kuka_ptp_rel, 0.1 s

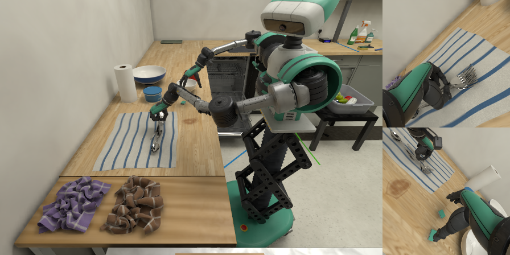R joints 87 92 -93 125 -108 49 -158, 422 -321 1041, -1 0 -100, 96 27 -1, 96, tips 15 -12 123, 21 106 124, 4 106 125, -13 107 122, -28 104 102. L joints 70 2 -80 61 33 -70 65, 596 -68 950, 0 3 -100, -100 -2 0, 0, tips 18 -37 106, 19 -53 108, 6 -44 65, -10 -42 57, -22 -41 52. Torso joints 356. Base. Camera 397 856 1557, 2 -82 -57, -100 -2 -1

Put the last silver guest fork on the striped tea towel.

L: PTP_REL {A1 -0.11, A2 -0.11, A3 -0.34, A4 -0.06, A5 -0.53, A6 0.05, A7 0.26}
